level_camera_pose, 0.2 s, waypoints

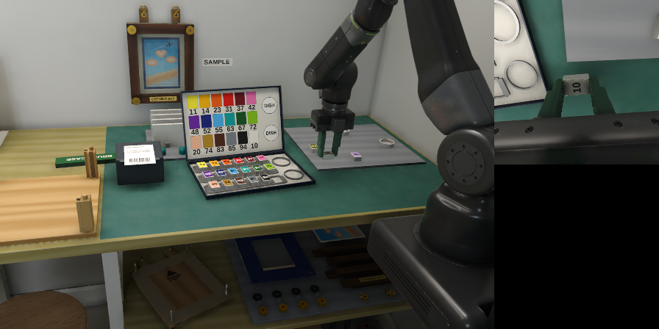R 254 512 1130, 0 100 0, 96 0 28, 33. Base. Camera 1382, 2 45 89, 100 -5 0
R563628533500600500596500528033 B500500500

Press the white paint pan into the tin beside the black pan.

R554628528500600500599500487000
